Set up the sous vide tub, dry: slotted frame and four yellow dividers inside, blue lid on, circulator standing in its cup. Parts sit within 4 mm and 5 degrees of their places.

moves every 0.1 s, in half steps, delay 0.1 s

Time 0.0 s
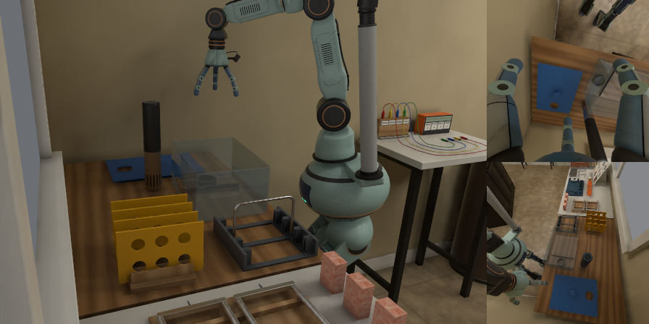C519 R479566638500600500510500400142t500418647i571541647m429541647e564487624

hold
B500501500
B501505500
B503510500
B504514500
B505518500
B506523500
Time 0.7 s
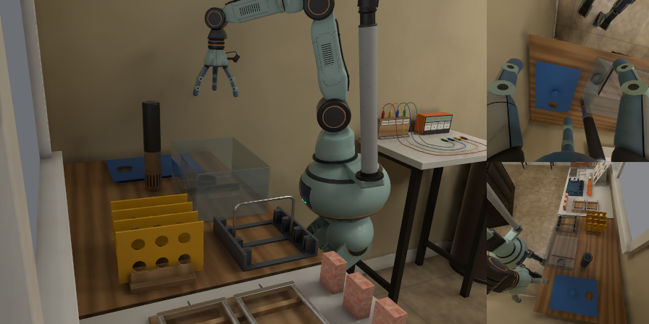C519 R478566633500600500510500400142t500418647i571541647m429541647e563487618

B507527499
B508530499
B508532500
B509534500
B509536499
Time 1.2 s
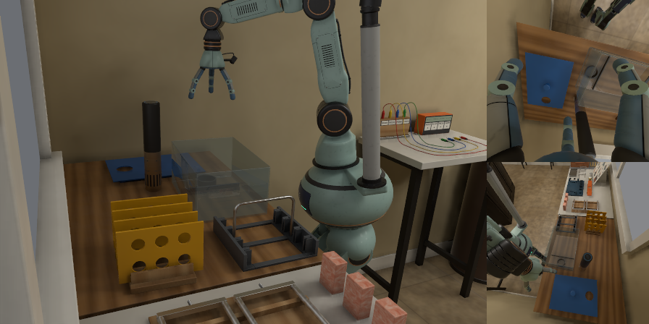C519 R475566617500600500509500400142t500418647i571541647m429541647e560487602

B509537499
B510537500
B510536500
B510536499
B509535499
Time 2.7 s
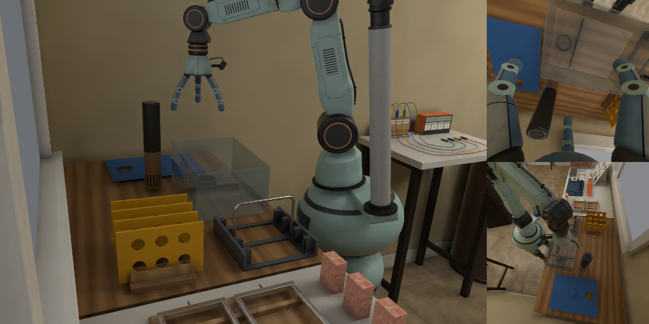C519 R468566574500600500509500400142t500418647i571541647m429541647e553487560

hold
hold
hold
R507502488t500511500i491495500m509495500
R517504472t500512500i490494500m510494500
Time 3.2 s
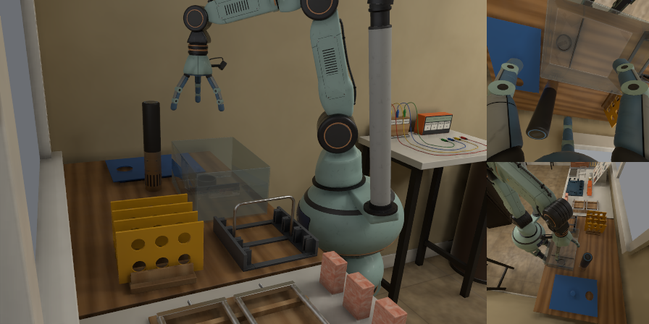C519 R468566574500600500509500400142t500418647i571541647m429541647e554487560

R529510449t500511500i491495500m509495500
R539516427t500507499i491495499m509495499
R548524415500496500500t500506500i491495500m509495500
R552528410500492500500t500505500i491495500m509495500
R552530410498488499500t500506500i490494500m510494500
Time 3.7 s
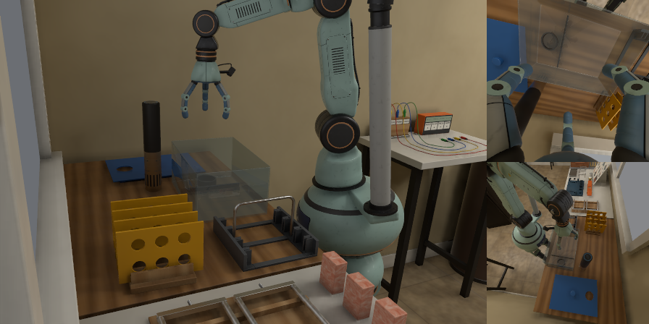C519 R478570556500600501511501401111t500435647i554531647m446531647e564485559

R552530410498484499500t500507500i490494500m510494500
R552532408498482499500t500508500i490494500m510494500
R554534409498480499500t500508500i490494500m510494500
R553536411498480499500t500508500i490494500m510494500
R552536410498480499500t500508500i490494500m510494500
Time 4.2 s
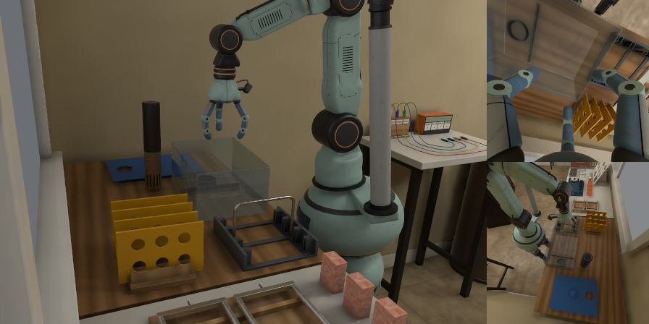C519 R493579531499600501527501404082t500445647i540523647m460523647e568485562

R551536412496482499500t500508500i489494500m511494500
R553538411497484497500t500511500i489494500m511494500
R554540409499490497500t500512500i489494500m511494500
R553540413498496499500t500512500i490494500m511494500
R555544413t500512500i495497500m505497500
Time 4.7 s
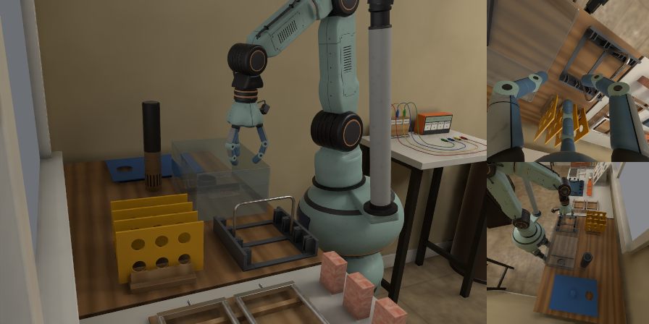C519 R507590507500600501539501408049t500461647i525514647m475514647e562486559

R553544419t500513500i495497500m504497500
R543540433i498499499m502499499
R531532450t500507497i488493495m512493495
R519520471t500504500i499500500m501500500
R509510486t500508497i491495496m509495496
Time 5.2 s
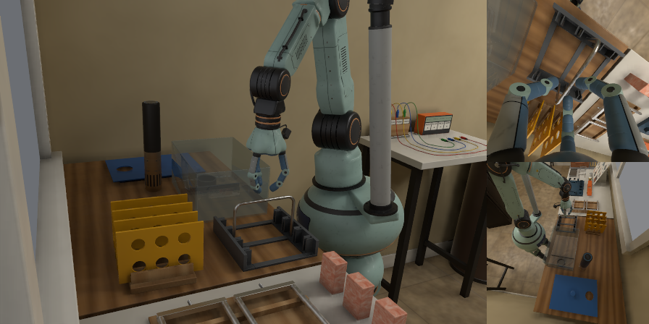C519 R519600489500600501539501408024t500476645i515509645m485509645e556487551

Rt500514495i486492492m514492492
R501502498t500500501i504502502m496502502
Rt500495503i509505504m491505504
hold
R500502500
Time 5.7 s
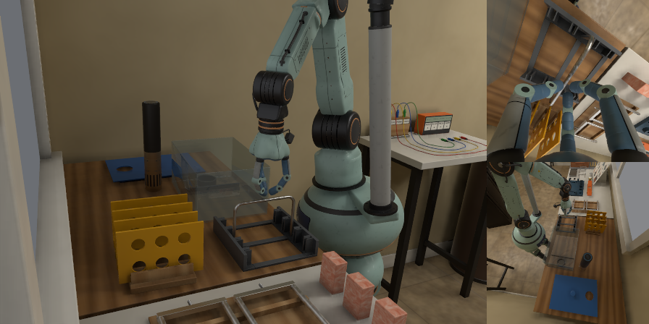C519 R519601488500600500539500408022t500480646i516509646m484509646e555488550

R499512502
R497526501t500505500i496498500m504498500
R498534499
R498534499t500505500
R500524500t500505500i496497500m504498500
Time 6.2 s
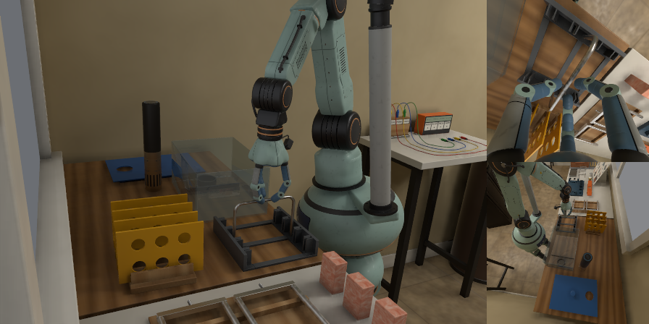C519 R519606488500600500539500408020t500483647i516509647m484509647e553489546

R499514502t500505500i496498500m504498500
Rt500505500i496498500m504498500
Rt500505500i496498500m504497500
Rt500505500i496497500m504497500
Rt500505500i496497500m504497500
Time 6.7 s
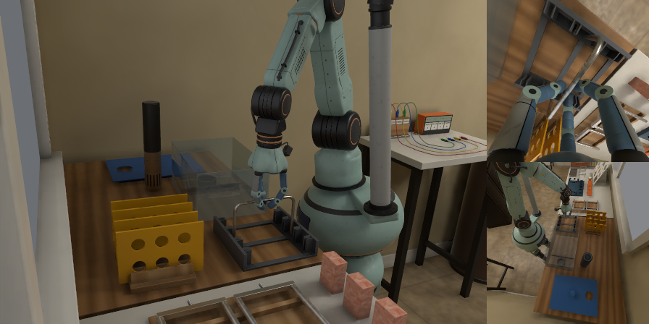C519 R519609489500600500539500408007t500490647i511506647m489506647e552489546

Rt500505500i495497500m505497500
Rt500501500i495497500m505497500
R500498500t500506497i493496496m507496496
R500492500t500518488i479488483m521488483
R500480500t500528479i468481468m532481468
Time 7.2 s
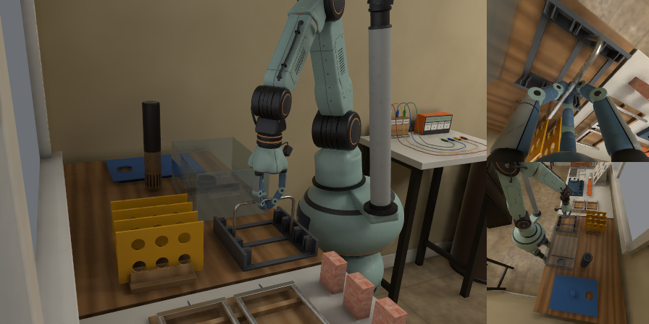C519 R519609489500600500539500408000t500493647i506504647m493504647e552489546

R500464500t500531476i466480464m534480464
R500442500
R500420500t500529478i467480466m533481466
R501404498
R500398500
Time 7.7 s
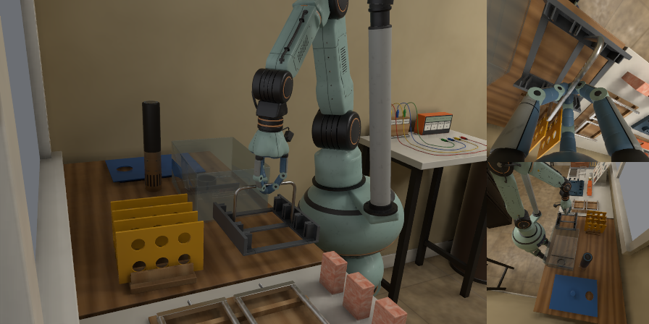C519 R519594488500600500539500408000t500495645i505503645m495503645e558487554

R500400500
R500406500
R500422500
R500440500
R500460500
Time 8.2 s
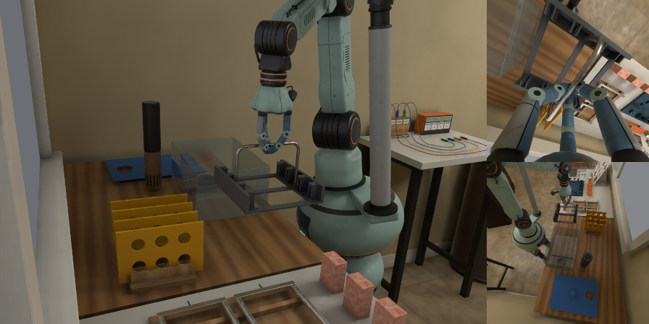C519 R519570488500600500539500408000t500495646i505503645m495503645e563486561

R500480500
R500492500
R500496500500498500500
hold
hold
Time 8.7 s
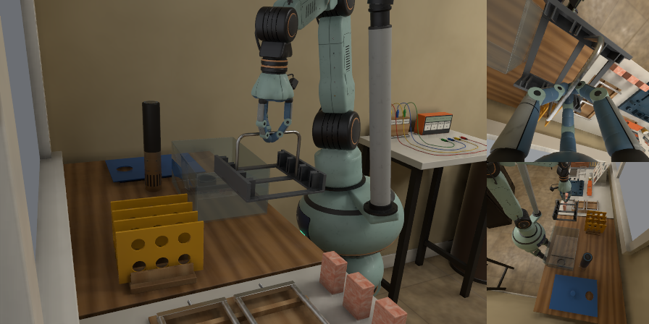C519 R519566488500600500540500408000t500495646i505503645m495503645e563486562

hold
hold
hold
hold
hold
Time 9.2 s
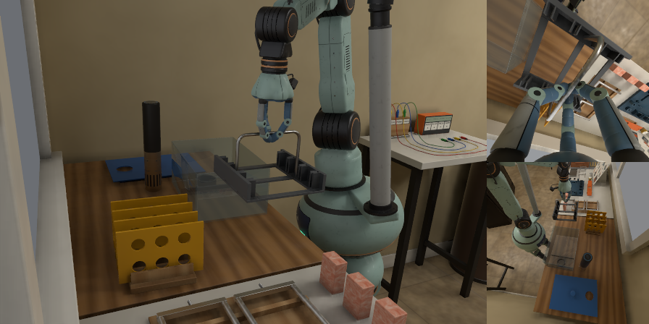C519 R519566488500600500540500408000t500495646i505503645m495503645e563486562

hold
R500494500
R499488502
R501482504
R499476508
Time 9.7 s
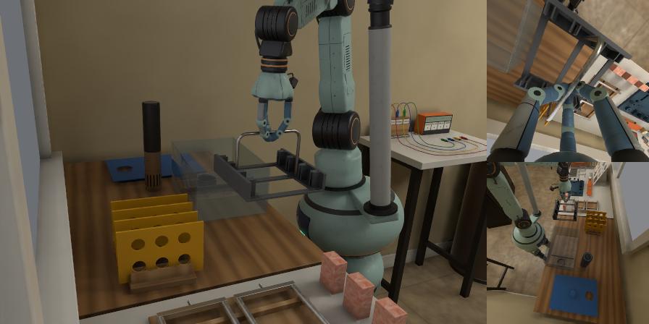C519 R519565489500600500540500408000t500495646i505503645m495503645e563486562

R498468512500502500500
R496460518
R493454525i467481466
R489452536
R486452546
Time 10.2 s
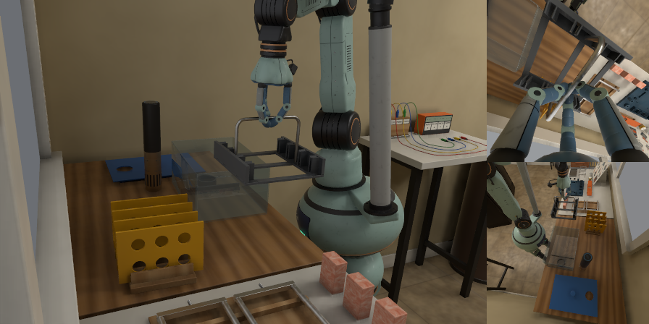C519 R517555493500600500539500408000t500495646i505503645m495503645e567485567

R482458555502502501500
R477460564
R472470573501502498500
R468480578501502498500
R460488581502504501500
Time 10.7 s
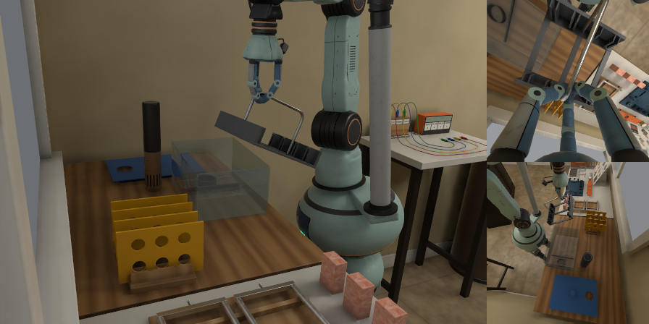C519 R511546511501600499538499407000t500495646i505503645m495503645e575485571

R457498582
R456506582502502501500
R455510577
R455514571
R457516565502502501500
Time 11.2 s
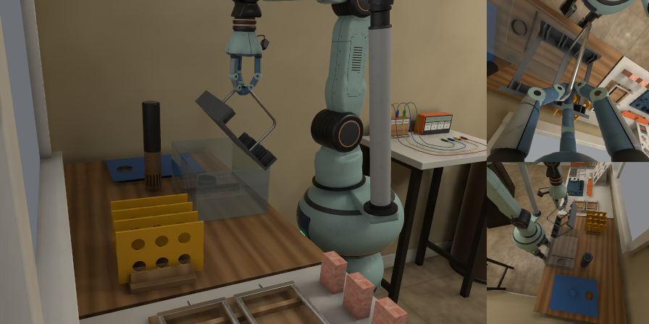C519 R500547533501600499536499407000t500495646i505503645m495503645e579485566

R463516555
R468516548
R474514535
R480512527
R485508518502502501500
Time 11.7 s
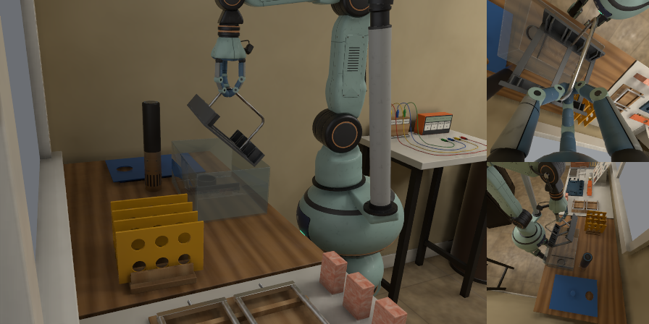C519 R491552546501600499535499406000t500495646i505503645m495503645e576485561

R489504513
R495502509
hold
R500498500502500501500
hold
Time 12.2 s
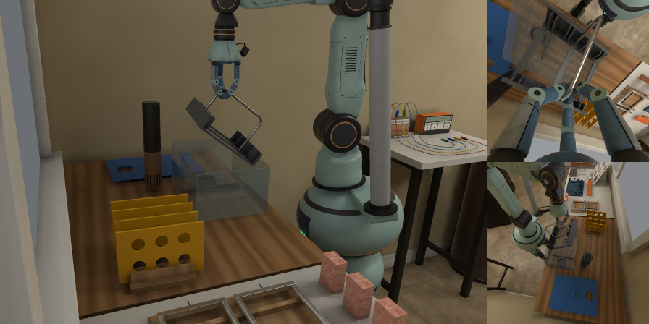C519 R489553548501600500534500406000t500495646i505503645m495503645e575485561

hold
hold
hold
hold
hold
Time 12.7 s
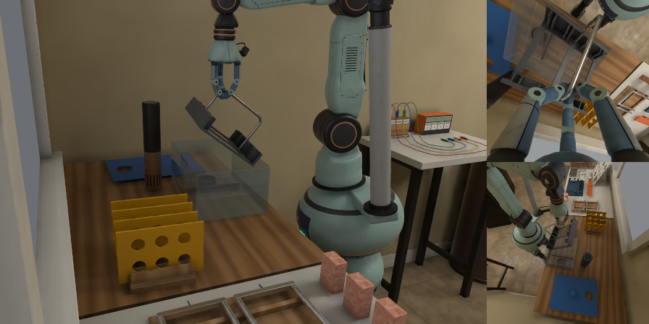C519 R489553548501600501534500406000t500495646i505503645m495503645e575485561

hold
R503494499
hold
R506490496
R508488490
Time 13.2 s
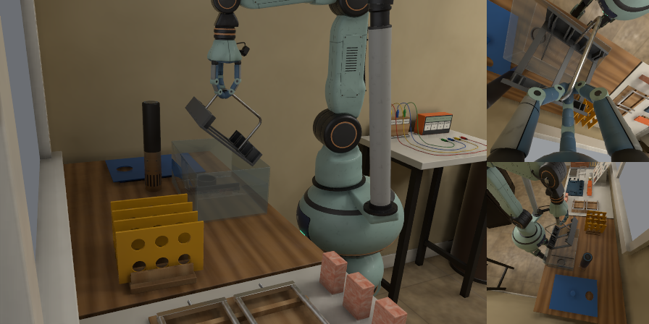C519 R489553548501600501534500406000t500495646i505503645m495503645e575485561

R514484484
R521480478500498500500
R529476468
R536474460500498500500
R542472449
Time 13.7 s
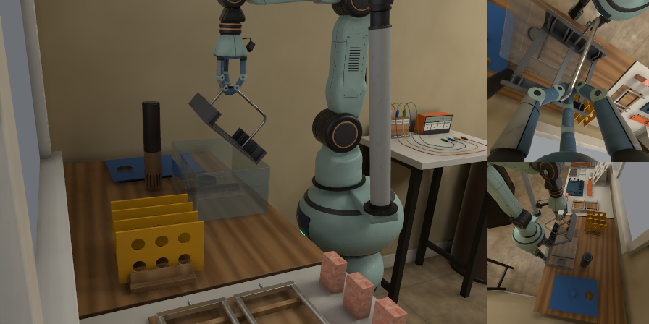C519 R495548542501600501535501406000t500495646i505503645m495503645e579485564

R550472439498498499500
R555470430498496499500
R559472426
R558476421498498499500
R557480419498496499500
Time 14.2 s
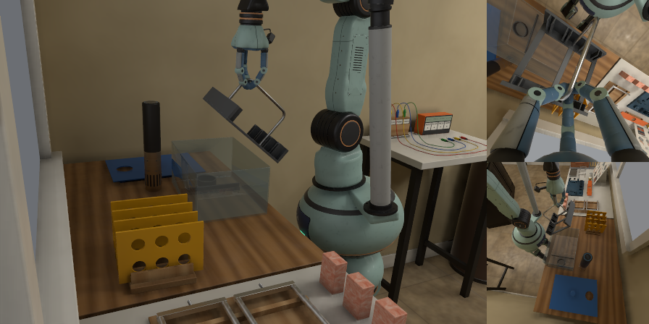C519 R509541523500600501537501407000t500495646i505503645m495503645e580486573

R552490421499496497500
R549502424
R540516429499498497500
R536530436498496499500
R528548446
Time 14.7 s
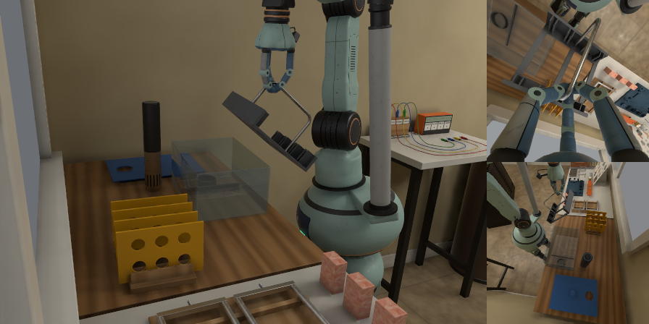C519 R522542503500600501540501408000t500495646i505503645m495503645e571486574

R522560457499498497500
R515574465
R510582472500498500500
R507582481
R504580489
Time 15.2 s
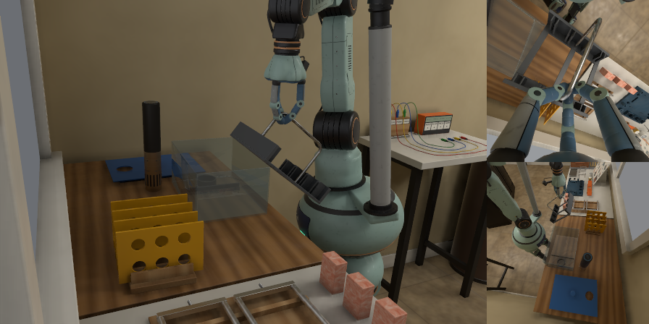C519 R527561493501600501542501409000t500495646i505503645m495503645e566486568

R500572494
R499566496
R501552498
R503540499
R500528500
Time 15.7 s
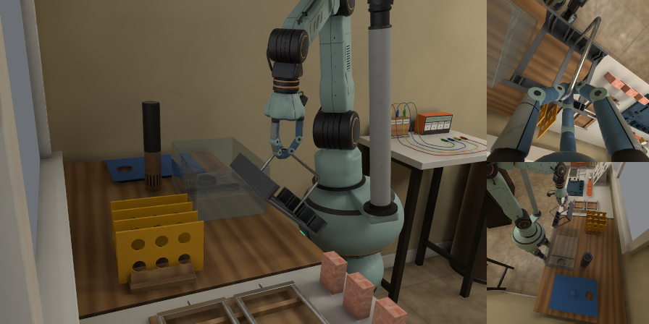C519 R527579491501600501542501409000t500495646i505503645m495503645e564486563

R500518500
R500510500
hold
R499500502
hold
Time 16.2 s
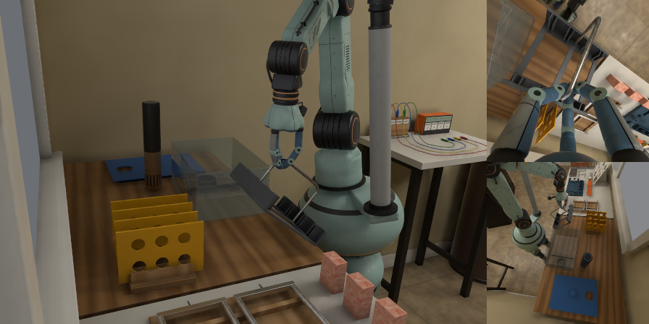C519 R527584491501600501542500409000t500495646i505503645m495503645e563486562

hold
hold
R502510501
R501524503
R494530500
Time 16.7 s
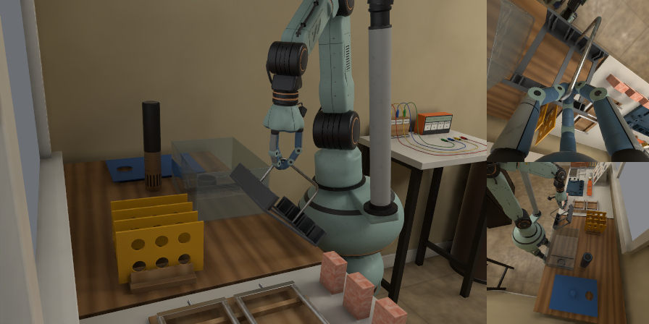C519 R527586491501600501542500409000t500495646i505503645m495503645e562486561

R485530495
R474528489
R467524486
R463522485
R463524485
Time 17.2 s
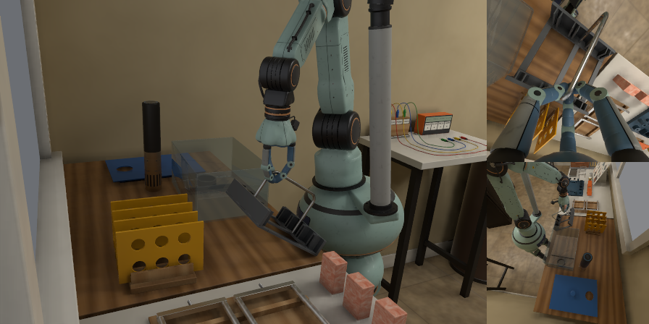C519 R521594489501600501542500409000t500495646i505503645m496503645e557487553

R461526484
R464526483
R465526485
R467530486
R469532487
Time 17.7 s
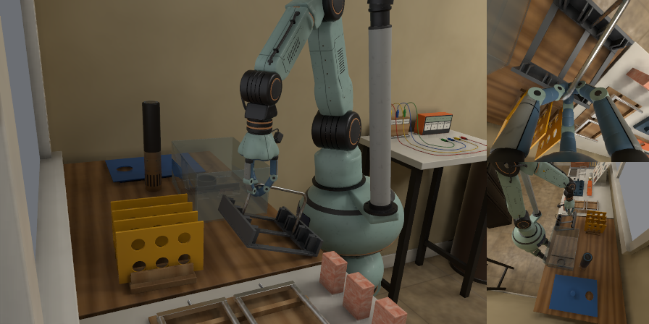C519 R511602485501600501542500409000t500495646i505503645m496503645e550490543

R471534487
R474532489
R478528490
R486520493
R492510497t500528478i467481467m532481468
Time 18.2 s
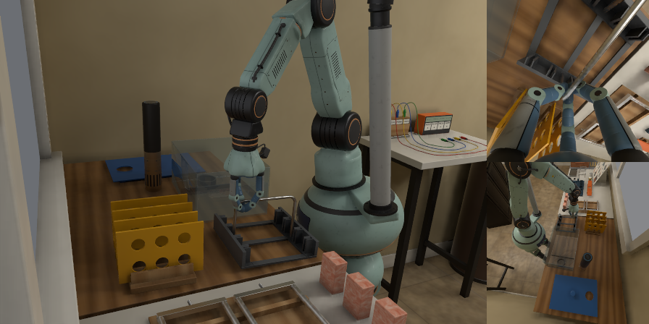C519 R504611482501600501542500409000t500495646i505503645m496503645e543494536

R498504499t500519486i476486478m523486479
Rt500499496i496498494m503498494
Rt500485501i512507501m488507501
Rt500485501i513508502m486508502
hold
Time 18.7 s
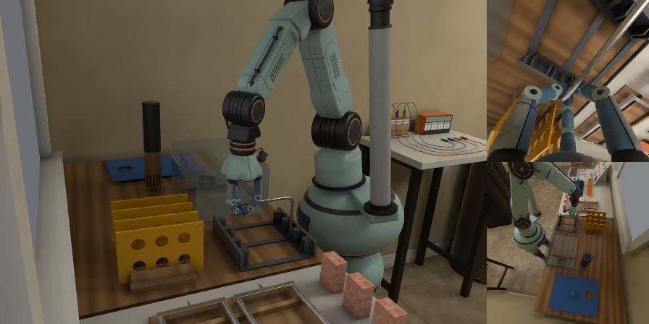C519 R503611481501600501542500409007t500487645i510505644m491505644e543494536

hold
hold
hold
hold
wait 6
R500484500
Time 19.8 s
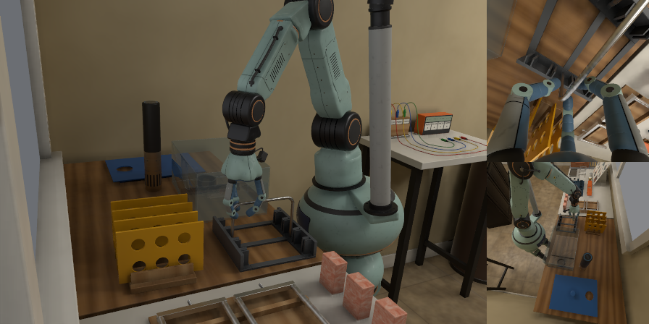C519 R503611482501600501542500409027t500478646i519510646m481511646e543494536

R500470500
R508462503
R518462504
R540464514500504500500
R558472523500508500500
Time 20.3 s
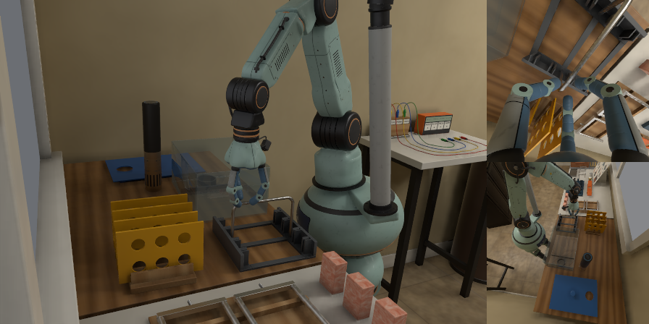C519 R508602483500600501541500409027t500478646i519510646m481511646e549490542

R557486525500508500500
R545500523500506500500
R527504514
R512504507
hold
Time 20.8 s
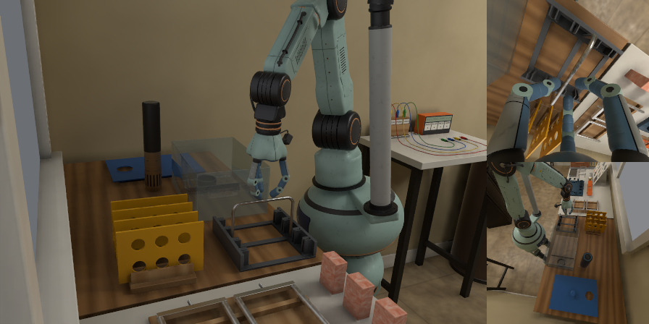C519 R518601488500600500537500407027t500478646i519510646m481511646e554488549

hold
hold
R500512500
R502526501t500504500i496498500m504498500
R501534503498500499500
R499532502t500504500i496498500
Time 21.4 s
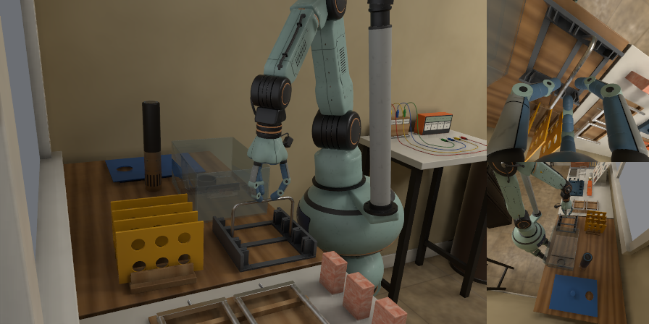C519 R518605488500600500537500407024t500480646i517510647m482510646e553488547

R500524500t500504500i496498500m504498500
R502512501t500504500i501500500m504498500
R500504500t500504500m504498500
Rt500504500i502501500m504497500
Rt500504500m504497500
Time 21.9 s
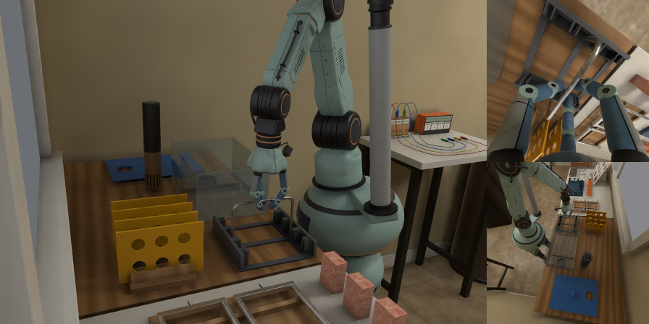C519 R518609488500600500537499407015t500486646i515509647m488507646e552489545

Rt500504500m504497500
Rt500504500m504497500
Rt500504500m504497500
R500498500t500504500m505497500
R502492501t500501500i499499500m502499499
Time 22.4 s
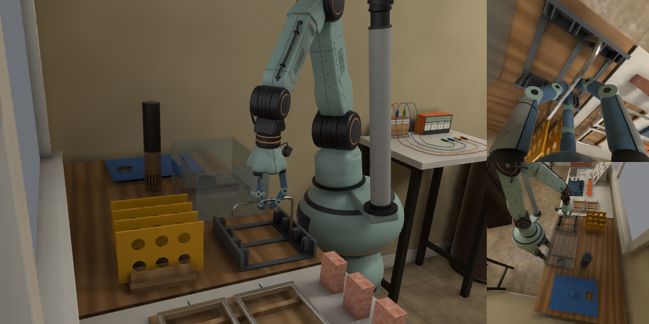C519 R518609488500600500537499407008t500492647i516509647m492505647e552489545

R502480501t500512493i484491491m516490488
R500466500t500523484i471483479m529483474
R500442500t500530476i466480469m534478463
R500418500t500528478i471483473m531480466
R500402500t500527480i472483475
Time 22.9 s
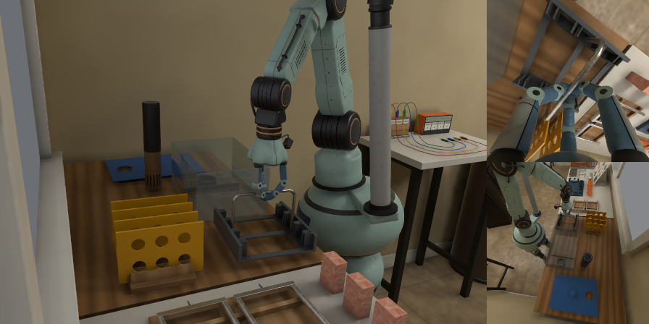C519 R518599488500600500537499407000t500495644i507505642m498503644e556487551

R500396500t500526480m531480467
R500400500
R500408500t500495503i503502505m499499503
R500422500
R500438500t500496502i502501504
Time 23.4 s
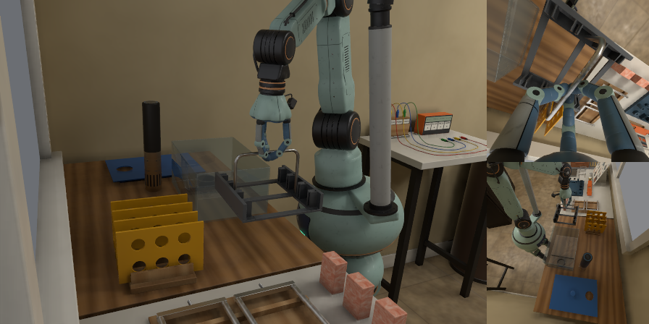C519 R518573488500600499537499407000t500492646i509505645m496504646e562486560

R500462500i497498500
R500478500i495497500
Ri495496499
Ri494496499
Rt500516492i485491489m517489488
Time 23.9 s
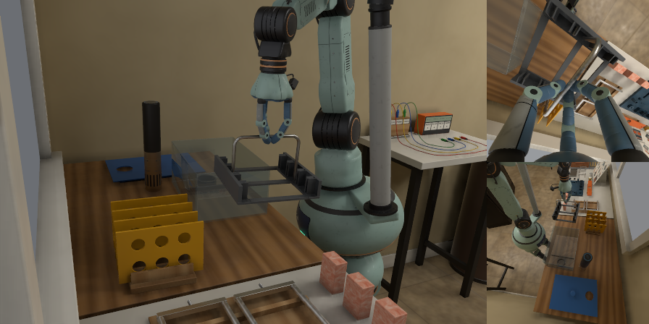C519 R518566488500600500537499407004t500487648i508505648m495504648e563486561

Rt500527483i472483475m530482473
Rt500535475i464479462m538477459
R500496500i465480464
R500492500t500529478i466482466m537480461
R500488500
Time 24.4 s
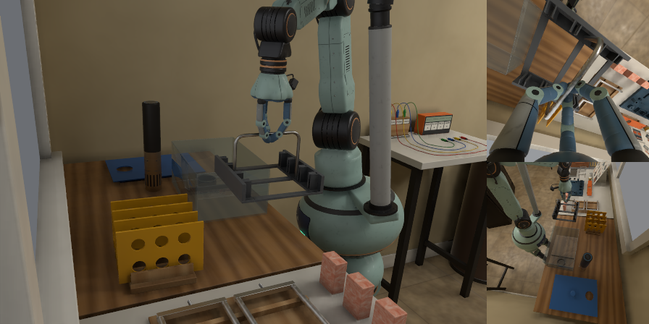C519 R518566488500600500537500407000t500493646i506502645m496501646e563486561

R499482502
R496474505
R495466509
R493458514
R491452520
